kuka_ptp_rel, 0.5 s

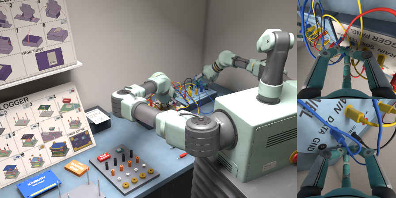R joints 80 29 -85 38 114 -54 -12, 786 -284 72, 57 29 -77, 67 37 64, 4, tips 0 -6 144, 12 6 145, -11 5 145. L joints 82 20 -92 82 78 -52 40, 669 -25 86, 50 -46 -73, -51 53 -68, 3, tips 0 5 143, 11 -4 145, -11 -4 145. Torso joints 368. Base. Camera -603 701 910, 78 -38 -49, -44 -90 0

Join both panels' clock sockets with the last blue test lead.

R: PTP_REL {A1 -0.06, A2 -0.30, A3 0.18, A4 -0.66, A5 0.23, A6 -0.16, A7 -0.44}
R: GRIP(0.0)
R: SET_thumb({thumb_x 0.0, thumb_y 3.4, thumb_z -2.1})
R: SET_index({index_x 2.4, index_y -1.5, index_z 1.1})
R: SET_middle({middle_x -2.0, middle_y -1.6, middle_z 1.4})
L: PTP_REL {A1 -1.60, A2 -0.35, A3 -0.09, A4 -1.13, A5 -1.41, A6 1.26, A7 -0.76}
L: GRIP(0.0)
